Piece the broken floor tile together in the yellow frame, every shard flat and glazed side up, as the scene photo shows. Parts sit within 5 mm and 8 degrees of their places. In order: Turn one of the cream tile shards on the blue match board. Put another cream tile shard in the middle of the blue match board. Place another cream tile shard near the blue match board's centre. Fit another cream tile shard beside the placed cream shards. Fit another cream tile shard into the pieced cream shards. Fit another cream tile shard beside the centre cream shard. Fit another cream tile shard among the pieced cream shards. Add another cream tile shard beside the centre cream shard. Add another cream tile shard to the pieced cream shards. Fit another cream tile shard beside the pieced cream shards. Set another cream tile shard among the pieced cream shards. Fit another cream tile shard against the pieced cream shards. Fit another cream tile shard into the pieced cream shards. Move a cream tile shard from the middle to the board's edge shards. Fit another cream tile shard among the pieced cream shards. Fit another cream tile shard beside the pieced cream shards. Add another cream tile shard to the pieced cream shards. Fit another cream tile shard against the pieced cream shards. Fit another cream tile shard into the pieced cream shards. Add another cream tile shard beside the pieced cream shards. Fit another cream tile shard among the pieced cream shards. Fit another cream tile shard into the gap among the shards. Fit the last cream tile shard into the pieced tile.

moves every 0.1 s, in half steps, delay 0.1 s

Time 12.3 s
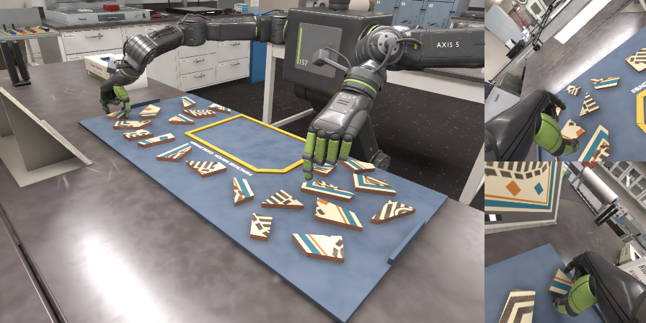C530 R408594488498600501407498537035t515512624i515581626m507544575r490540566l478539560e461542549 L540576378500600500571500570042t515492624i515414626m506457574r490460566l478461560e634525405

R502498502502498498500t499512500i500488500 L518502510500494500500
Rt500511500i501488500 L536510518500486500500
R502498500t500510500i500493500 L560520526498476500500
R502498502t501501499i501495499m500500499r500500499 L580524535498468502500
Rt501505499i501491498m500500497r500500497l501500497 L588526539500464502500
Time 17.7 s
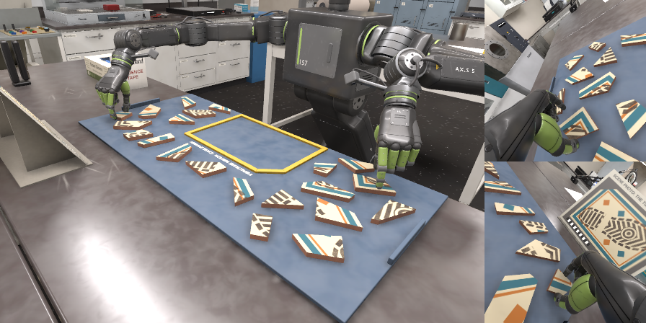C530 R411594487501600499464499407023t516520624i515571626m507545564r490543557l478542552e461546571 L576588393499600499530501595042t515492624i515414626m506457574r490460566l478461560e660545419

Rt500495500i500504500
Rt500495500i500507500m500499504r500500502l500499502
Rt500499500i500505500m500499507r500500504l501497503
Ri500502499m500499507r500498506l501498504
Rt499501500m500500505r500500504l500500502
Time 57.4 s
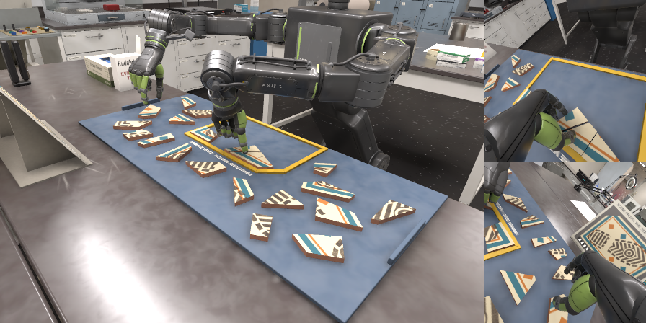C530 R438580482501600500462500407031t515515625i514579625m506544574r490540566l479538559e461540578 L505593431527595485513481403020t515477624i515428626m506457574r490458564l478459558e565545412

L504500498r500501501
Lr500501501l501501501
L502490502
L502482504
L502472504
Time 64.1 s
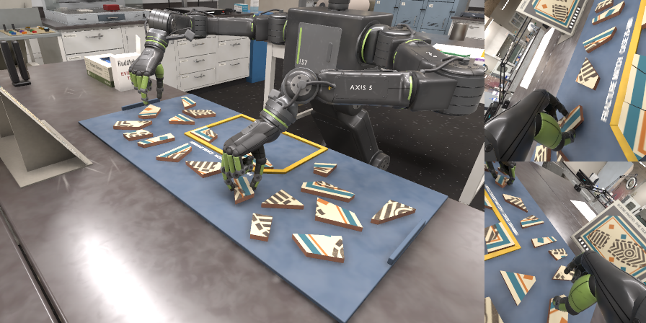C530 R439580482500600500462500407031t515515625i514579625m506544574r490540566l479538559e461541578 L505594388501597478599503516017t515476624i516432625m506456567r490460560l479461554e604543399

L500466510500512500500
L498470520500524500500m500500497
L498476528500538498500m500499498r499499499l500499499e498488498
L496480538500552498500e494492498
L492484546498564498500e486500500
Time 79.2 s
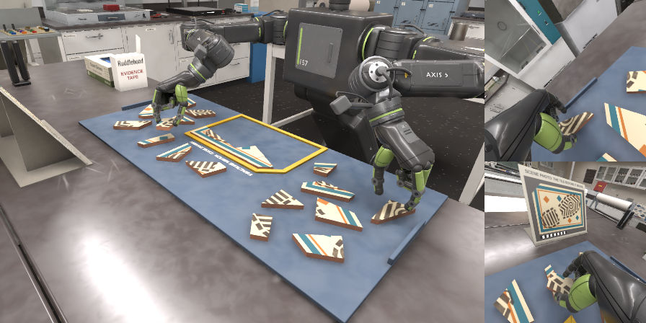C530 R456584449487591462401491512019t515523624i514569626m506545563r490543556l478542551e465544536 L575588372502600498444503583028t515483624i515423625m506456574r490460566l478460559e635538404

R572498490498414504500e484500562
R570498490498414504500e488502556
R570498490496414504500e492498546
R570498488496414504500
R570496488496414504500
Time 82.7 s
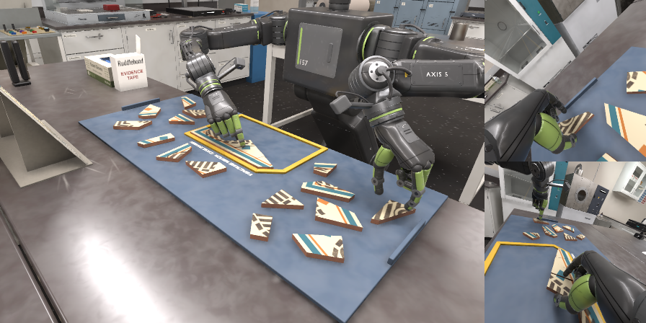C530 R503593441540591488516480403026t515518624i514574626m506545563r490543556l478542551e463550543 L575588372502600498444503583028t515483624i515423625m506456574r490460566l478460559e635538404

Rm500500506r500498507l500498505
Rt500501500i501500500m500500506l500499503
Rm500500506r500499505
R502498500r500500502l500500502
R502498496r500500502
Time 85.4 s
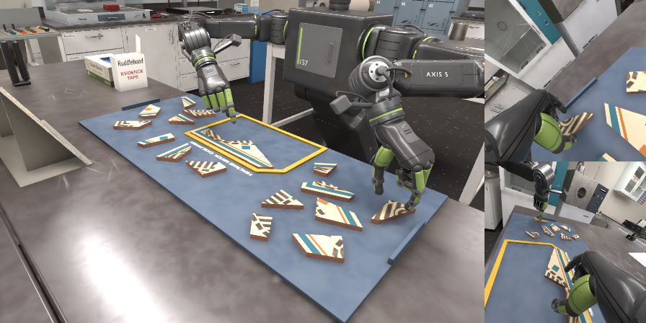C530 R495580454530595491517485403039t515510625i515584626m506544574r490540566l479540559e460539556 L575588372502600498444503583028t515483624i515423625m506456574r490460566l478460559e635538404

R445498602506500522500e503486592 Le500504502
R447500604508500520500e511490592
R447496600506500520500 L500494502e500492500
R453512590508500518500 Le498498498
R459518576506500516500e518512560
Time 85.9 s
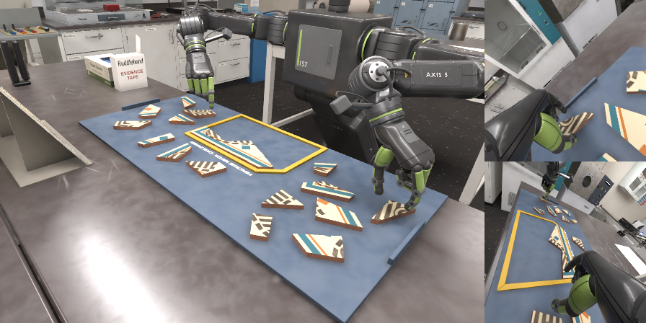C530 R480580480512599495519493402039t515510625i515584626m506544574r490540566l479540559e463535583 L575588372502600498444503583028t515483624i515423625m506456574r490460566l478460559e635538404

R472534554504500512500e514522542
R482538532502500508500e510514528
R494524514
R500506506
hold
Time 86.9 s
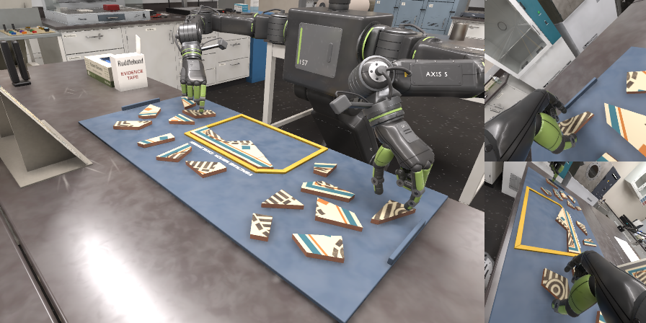C530 R471590495500600499519499402039t515510625i515584626m506544574r490540566l479540559e466538594 L575588372502600498444503583028t515483624i515423625m506456574r490460566l478460559e635538404

R500516502
R500510502
R502504502500500500500
R502500502
hold
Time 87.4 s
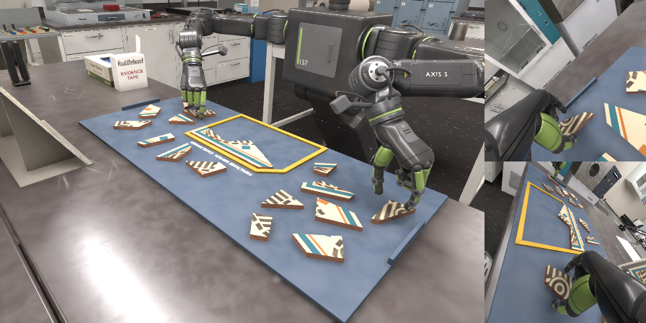C530 R472594495500600499519499402039t515510625i515584626m506544574r490540566l479540559e466540593 L575588372502600498444503583028t515483624i515423625m506456574r490460566l478460559e635538404

hold
Rt500513500i500489500
hold
Rt500512500i499488500
Rt500500499i500498499
Rt501504499i501494499m500500499r500500499
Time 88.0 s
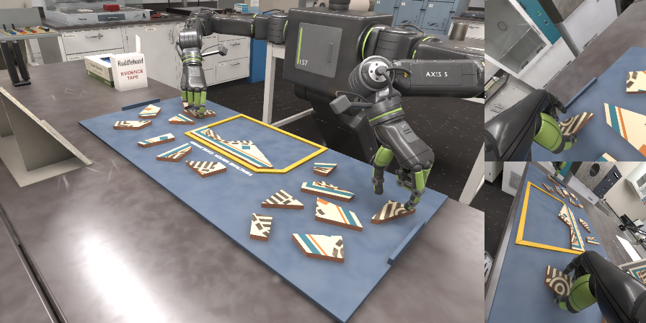C530 R472594495500600499519499402026t515519625i515576626m506544574r490540566l479540559e466540593 L575588372502600498444503583028t515483624i515423625m506456574r490460566l478460559e635538404

Rt501509498i501490498m500500497r500500497l500500497
Rt501511498i501490498
Rt501513498i501488498m500500497r500500497
R502488502m500500497r500500497l501501498
R502474502t500512498m500500497r500500497l501501498
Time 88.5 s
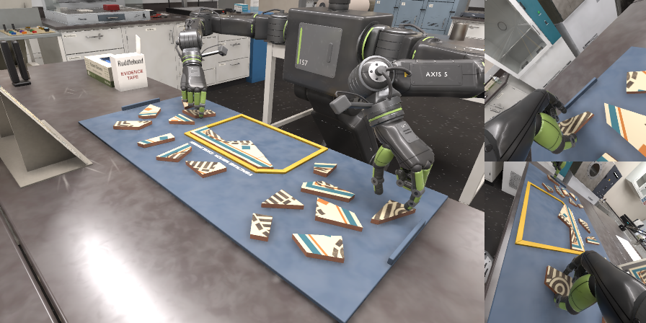C530 R472594495500600499519499402025t515519624i515574625m506544571r490540563l479540556e466540593 L575588372502600498444503583028t515483624i515423625m506456574r490460566l478460559e635538404

R504462496m500500497r500500497l500501498
R510458486498502500500
R524462466496506500500m500500497r500501497l500500498
R540474444494508500500
R551484424490512500500m500500497l500501498e480488436
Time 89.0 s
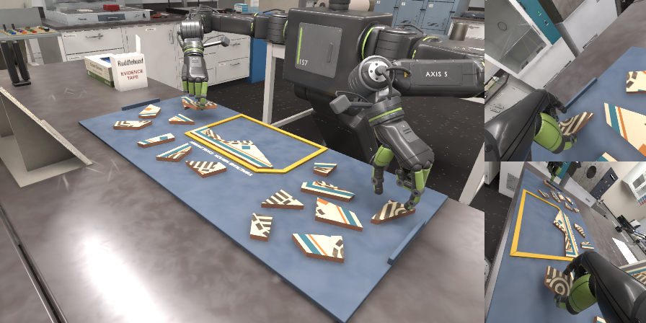C530 R473586492500600498518498402025t515519624i515574625m506544567r490540559l479541554e465537590 L575588372502600498444503583028t515483624i515423625m506456574r490460566l478460559e635538404

R557492414488514500500t501512498i501488498m500501498r499501499e483486418
R561498412488514500500
R563500412488514502500
R561500414488514502500m500500499r500501499
R555506422488514502500
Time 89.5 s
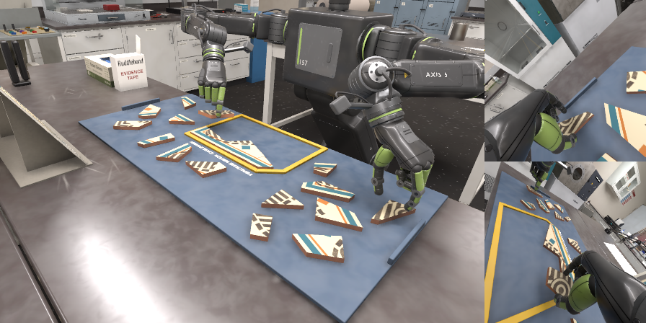C530 R489584467499599488505488401025t514520624i515574625m506545563r490542557l478542551e460536567 L575588372502600498444503583028t515483624i515423625m506456574r490460566l478460559e635538404

R542516438490512502500
R528526460494508500500
R514524482496504500500
R504512496
hold
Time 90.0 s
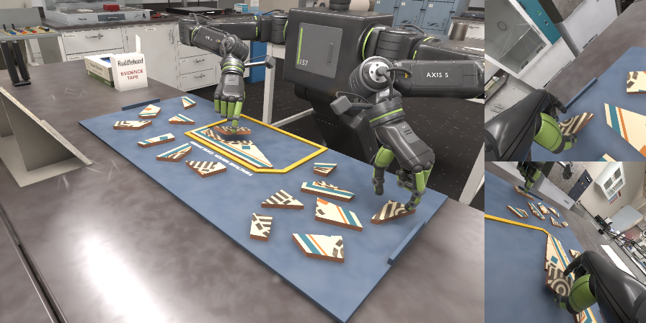C530 R499589451496598482496482402025t514520624i515574625m506545562r490542556l478542551e461542549 L575588372502600498444503583028t515483624i515423625m506456574r490460566l478460559e635538404

hold
hold
R502500500498502508500 L502508500
R502502496496504514500e504500482 L502518500502500500500
R502502498498502510500 L502522502
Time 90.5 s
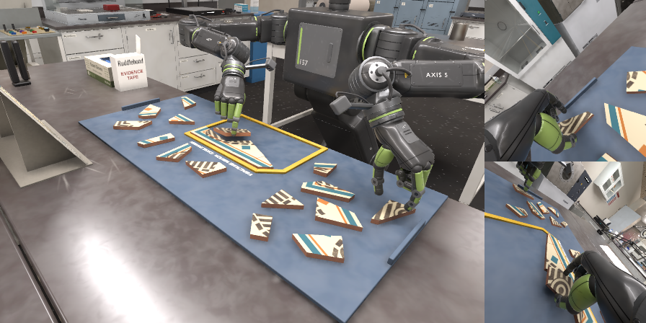C530 R499590451494598481496481402025t514520624i515574625m506545562r490542556l478542551e462543548 L575589372502600498444503583028t515483624i515423625m506456574r490460566l478460559e635538404

R500500502 L502522502500500502500
R500506504 L500516502
R500510504 L500508504
R500510502 L500502504
R500508502
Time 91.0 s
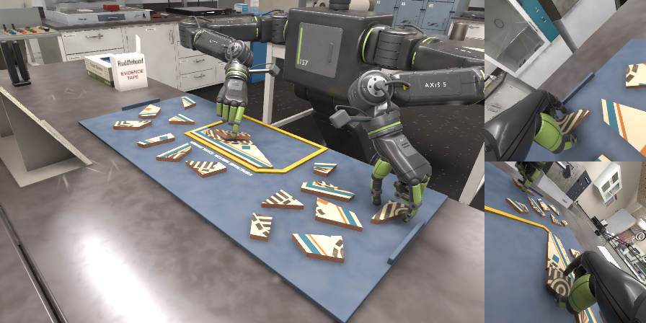C530 R499592450489597480496480402025t514519624i515574625m506545562r490542556l478542551e462543547 L575594371501600499444502583028t515483624i515423625m506456574r490460566l478460559e635540404

R500504500
R498500500
R498500500
hold
hold
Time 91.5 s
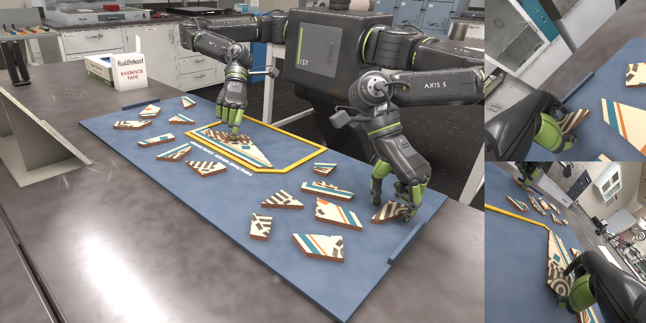C530 R499593450489597480496480402025t515519624i515573625m506545562r490542556l478542551e462544547 L575595372501600499444502583028t515483624i515423625m506456574r490460566l478460559e635540404

hold
hold
L498498504
hold
L498496504
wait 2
R500498502 L500498502
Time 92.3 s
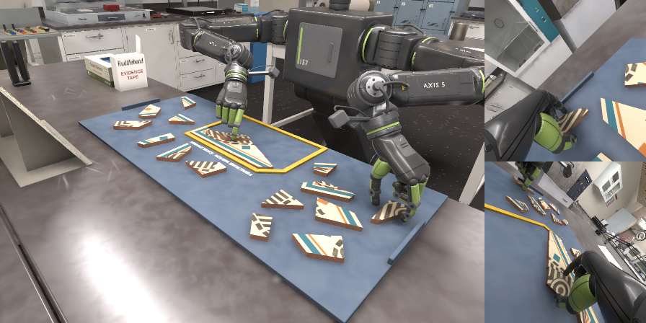C530 R499593450489598481496480402025t515519624i515573625m506545562r490542556l478542551e462544547 L575595372501600499444502583028t515483624i515423625m506456574r490460566l478460559e635540404

hold
hold
Rt499512498i502489498r500501499
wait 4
Lt500498500i500502500
Rt499506499i500495499 Lt500487500i500512500
Rt500499500i500501500 Li500512500
Rt500497500i500502500 Lt500488500i501513500
Rt500496500i500504500 Lt501499499i501503499
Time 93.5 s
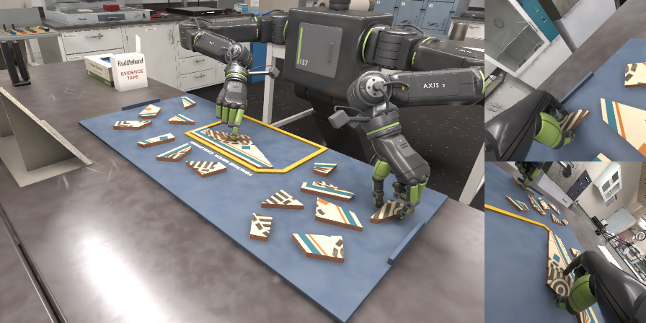C530 R499593450489597480496480402027t515518624i515575625m506545562r490543556l478542551e462544547 L575595372501600499444502583015t515474625i515432626m506457574r490460566l478460559e635540404

Rt500496500i500504500 Lt501495498i502507497m500500498r500500498l501500499
Rt500496500 Lt501490497i502511496m500500497r500500497l501500497
Rt500496500 Lt501489497m500500497r500500497
Rt500496500 Lt501488497m500500497r500500497l500500498
Lm500500497r500500497l500500498
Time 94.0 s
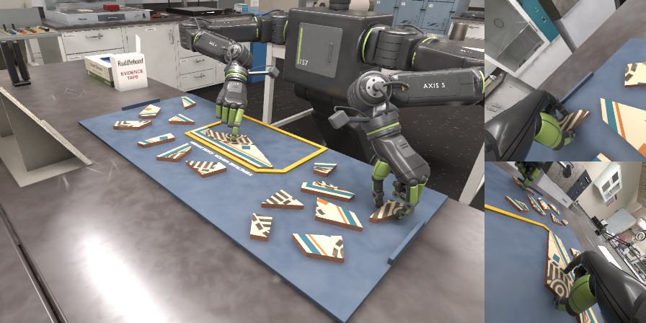C530 R499593449489597480496480402032t515515624i515579625m506545562r490543556l478542551e462544547 L575595372501600499444502583015t515474624i516433625m506456571r490460563l479460557e635540404

Rt500496500 Li501510498m500500497r500500497l500500498
R500500500 L500494504m500500497r500500497l501499498
R498502496 L500492504m500500497r500500497l500499498
R498502496 L500488502
Rt500499501 L500482502t501490498i501511497m500500497r500499498l500500498
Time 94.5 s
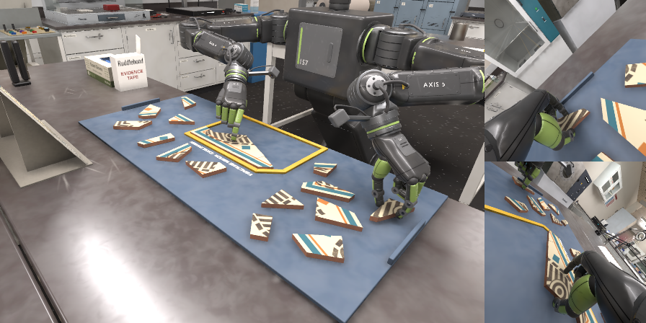C530 R499593449489598480496480402035t515511624i515579625m506545562r490543556l478542551e462544546 L575594372501600499444502583014t515474624i516433625m506456566r490460559l479459553e635540404

L500476502
L500474502
R498498502t500501500 L500476502m500499499r499499499l500499499
R500488504 L500480502
R500476506t500502500 L500486502
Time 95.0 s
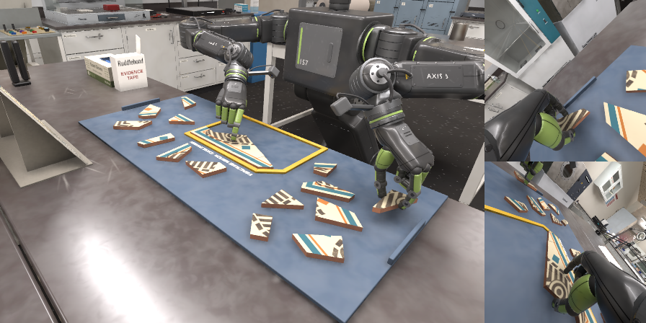C530 R499592449489598481496480402035t515511625i515579625m506545562r490543556l478542551e462544546 L575589372501600499444502583015t515474624i515433625m506456563r490459557l478459551e635539404

R500466506i500501500m500499505r500499502l500500502 L500490504r500498499
R502472504m500498507r500498506l501498505 L502492504
R502486502t500501500m500498507r500499505l500499503
Rm500500506r500499502l500498505
Rm500501504r500498504
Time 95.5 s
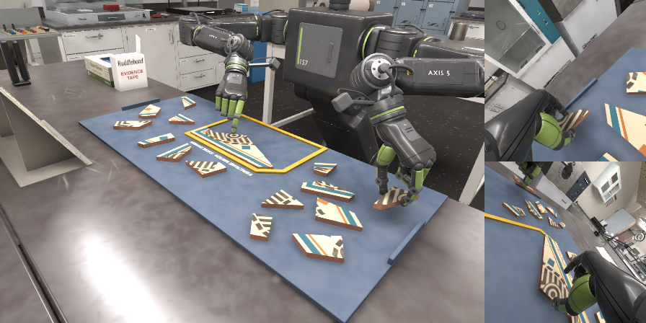C530 R499587449489597480496480402033t515513625i515579625m506542570r490541561l478540555e462541546 L575587372501600499444502583015t515474624i515433625m506455563r490457556l478458551e635538404

Rm500501503l501499503
R494476506l501500502 L496494508
R488444512500502500500r500500502 L492488514500502498500
R472434524502504500500r500501501 L484484524498504498500
R454440534504506498500r500501501e496458542 L472484536498506498500
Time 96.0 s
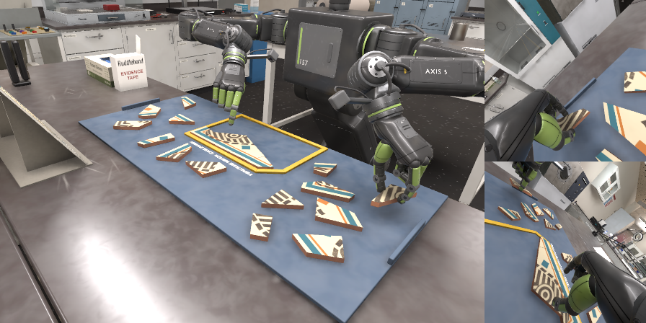C530 R497579450489597480495480402033t515513625i515579625m506543574r490539565l479539559e462537548 L574586373502600499445502583015t515474624i515433625m506455563r490457556l478458551e635538404

R434456546506510496500e494466562 L460486550498508498500
R416472557506512496500 L448488560496510498500
R404484563506512496500 L437492574494514496500
R398492567508512494500 L427494586494516494500
R396496571508514494500 L421492593494518496500
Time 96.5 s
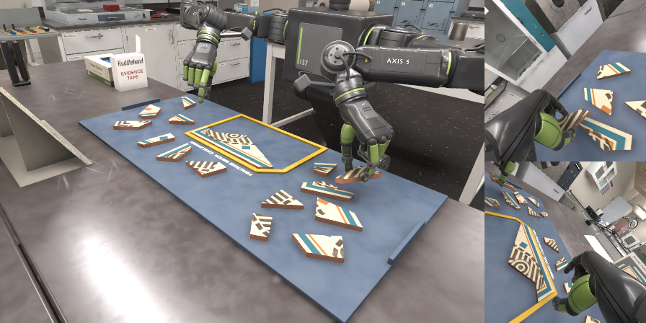C530 R475571465491599487485486402033t515513625i515580625m506543574r490540566l479539560e461531566 L560584389504600495454507588015t515474624i515433625m506455563r490457556l478458551e622535401

R396498571508514494500e510502566 L419494597496518496500e382442507
R398498569508514494500e510500558 L417498597496518496500e372430523
R396496569506514494500e510504548 L417498597494518496500e366420543
R398500567506514494500e510506538 L417496597494518496500e366418563
R404506565508514496500 L417496599494518498500e371418585
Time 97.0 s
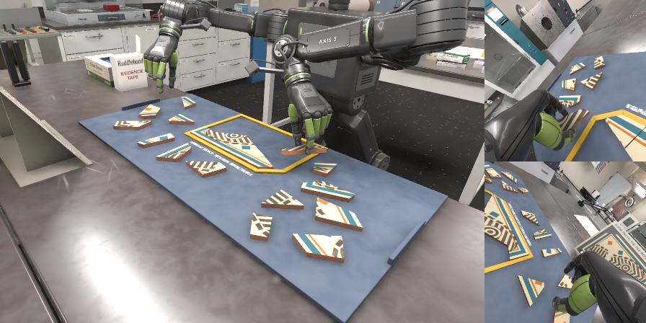C530 R446571484496600495471494404033t515513625i515580625m506543574r490540566l479539560e463532584 L536584416507599488470513595015t515474624i515433625m506455563r490457556l478458551e589516405

R418512557506510496500 L419496595494518498500e383446589
R434520546504508496500 L419498595494518498500e395492575
R454526530504508498500 L419500595496518498500e406514569
R472534518 L423502593496518498500e413518575
R488526510 L429504586496518498500e425522573
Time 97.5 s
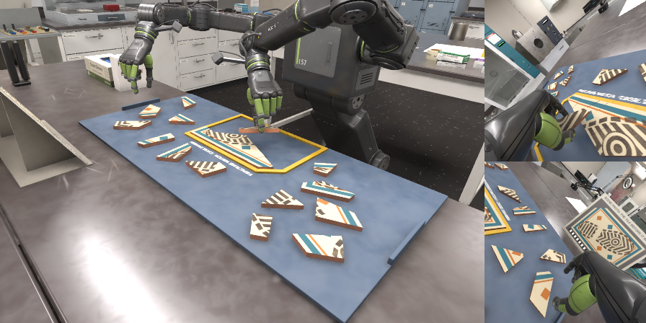C530 R427577497500600499463500407033t515513625i515580625m506543574r490540566l479539560e464535589 L513583442507598481487519597015t516474624i515433625m506455563r490457556l478458551e557507427

L437508576496516500500e438546554
R504498500 L450508562496512500500e452560536
L464512548498510500500e462556530
L476516532498508502500e474546520
L484520520e480538516
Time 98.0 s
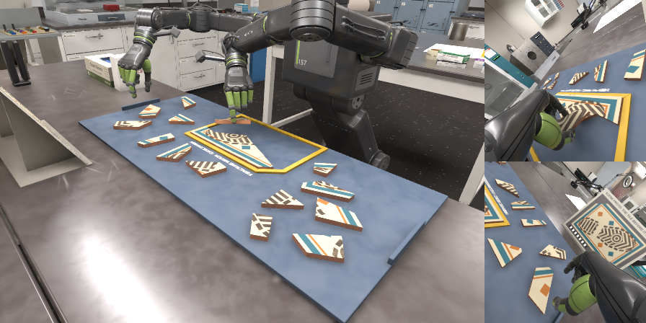C530 R425580498500600500463500407033t515513625i515580625m506543574r490540566l479539560e464536589 L498586460506597477499523597015t516474624i515433625m506455563r490457556l478458551e542518441

L494516510e488526510
L500504504
hold
hold
hold
hold
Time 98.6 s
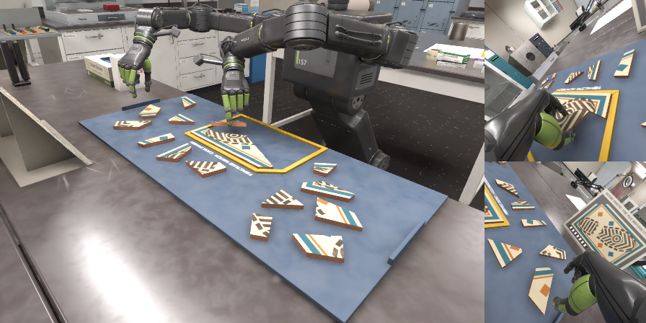C530 R426580498500600500463500407033t515513625i515580625m506543574r490540566l479539560e464536589 L496589462505597477500523597015t516474624i515433625m506455563r490457556l478458551e539523443

hold
R504496496 L506500498
R506496496 L506500496
hold
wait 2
L504500498504504502500
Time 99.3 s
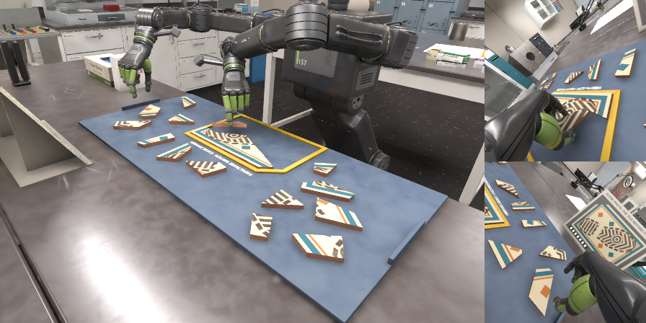C530 R426580498500600500463500407033t515513625i515580625m506543574r490540566l479539560e464536589 L496590461505597477500523597015t516474624i515433625m506455563r490457556l478458551e539524443

L504504494506506504500
L502508494504504504500e506518482
L502512498502502502500e500526490
L502512500e496520500
L502508500e496516502
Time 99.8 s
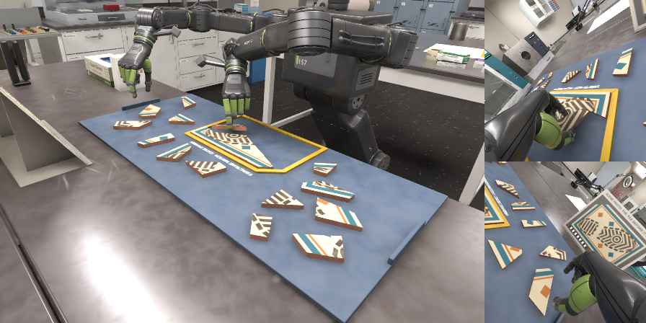C530 R426580498500600500463500407033t515513625i515580625m506543574r490540566l479539560e464536589 L496592461502598480502520598015t516474624i515433625m506455563r490457556l478458551e540526439

L502502500
L502500498
hold
L502498498
hold
hold
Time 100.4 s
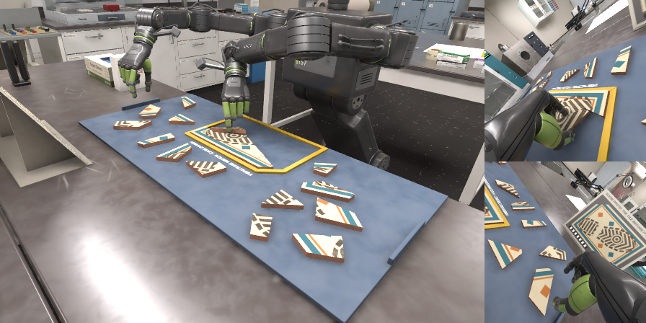C530 R426580498500600500463500407033t515513625i515580625m506543574r490540566l479539560e464536589 L496593460503598480502520598015t516474624i515433625m506455563r490457556l478458551e540528439

Lt501492498i501508498
Lt500497500i500503500
Lt500501500i500499500
Lt500503500i500497500
Lt500504500i500496500
Lm500500501
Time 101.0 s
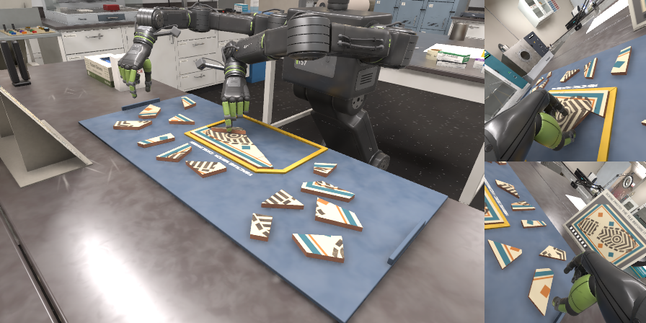C530 R426580498500600500463500407033t515513625i515580625m506543574r490540566l479539560e464536589 L496593460502598480502520598018t515476624i515431625m506455563r490457556l478458551e540528439

Li500497500m500501505r500501502l501502503
Lm500500506r500502506l500502505
Lm500500506r500501504l500501504
Lm500500506r500503504l500500502
L504498498m500501505r500502504l500500502
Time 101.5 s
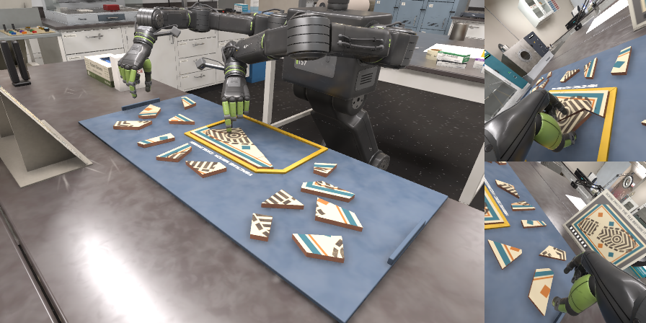C530 R426580498500600500463500407033t515513625i515580625m506543574r490540566l479539560e464536589 L496593460502598480502520598023t515479624i515427625m506456569r490459560l478460555e540528439

L504498492
L506498486
L506498488r500499502l501500502
hold
hold
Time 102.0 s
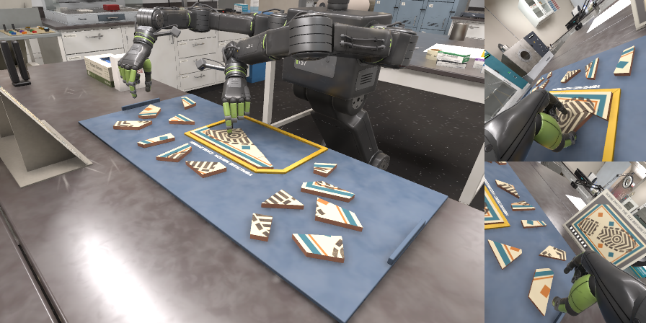C530 R426580498500600500463500407033t515513625i515580625m506543574r490540566l479539560e464536589 L496593458502598480502520598023t515480624i515427625m506457574r490460565l478460558e541528437

L502496500l500500501
L502488502
L502480504
L504472502
L504468500
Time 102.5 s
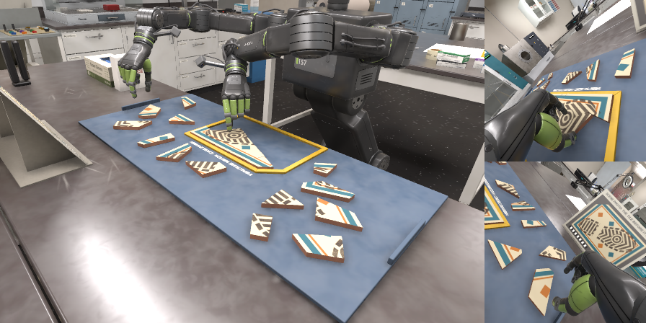C530 R426580498500600500463500407033t515513625i515580625m506543574r490540566l479539560e464536589 L496591459502598480502520598023t515480624i515427625m506457574r490460566l478461559e541527438

L504478500
hold
L502498500
hold
L504496498t500506500i500494500
L508482492500506500500t500508500i500492500e510480492
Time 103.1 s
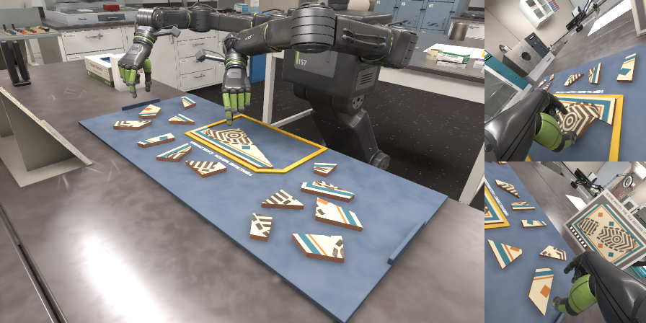C530 R426580498500600500463500407033t515513625i515580625m506543574r490540566l479539560e464536589 L496587459502598480502520598023t515480624i515427625m506457574r490460566l478461559e542524438

L512468484502514500500i500493500e522458484
L522468470504528500500e540458462
L530474454504542500500e562464438
L542482438506556498500e595470415
L552490428506568496500e629480399
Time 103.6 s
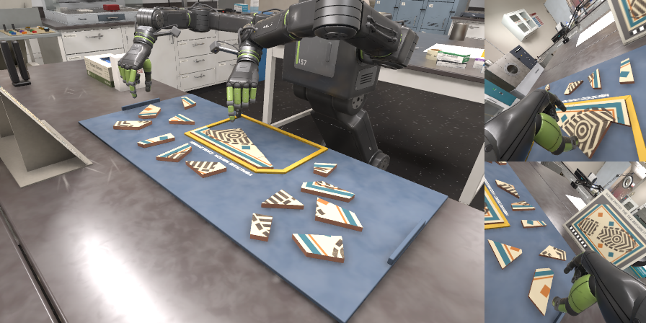C530 R426580498500600499463499407033t515513625i515580625m506543574r490540566l479539560e464536589 L500581452498598481523519596035t515487624i515419626m506457574r490460566l478461559e552515428

L559494426506574496500e657496399
L562496428506574496500e679514411
L566500434506572494500e688530433
L570500438506572494500e696540459
L568498444506568494500
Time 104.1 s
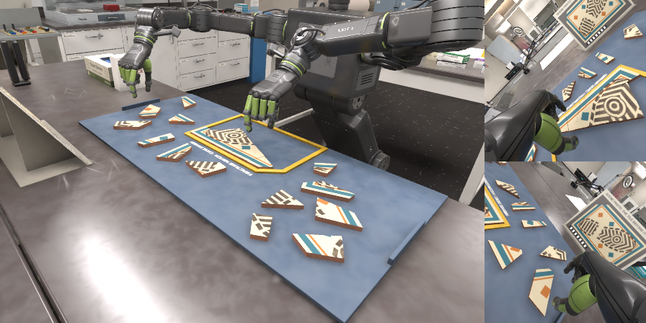C530 R426580498500600500463500407033t515513625i515580625m506543574r490540566l479539560e464536589 L517580432492599492583511554035t515487624i515419626m506457574r490460566l478460559e596516404

L564498454504560494500
L560500460502554496500
L560500462502552496500
L562502462502554494500
L564504464502554494500
